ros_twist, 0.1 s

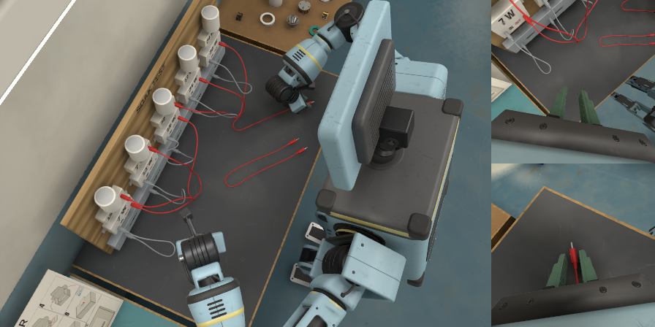R 310 -341 16, -42 -40 -81, -69 72 1, 24. L 401 317 298, 19 -24 -95, -81 -58 -1, 24. Base. Camera 219 489 1446, 13 -34 -93, -92 -39 1

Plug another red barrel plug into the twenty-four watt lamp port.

right_twist: {linear: {x: 0.000, y: 0.000, z: 0.000}, angular: {x: 0.00, y: 0.00, z: 0.00}}
right_gripper: {position: 0.024}
left_twist: {linear: {x: 0.000, y: 0.000, z: 0.000}, angular: {x: 0.00, y: 0.00, z: 0.00}}
left_gripper: {position: 0.024}
cmd_vel: {linear: {x: 0.000, y: 0.000}, angular: {z: 0.00}}
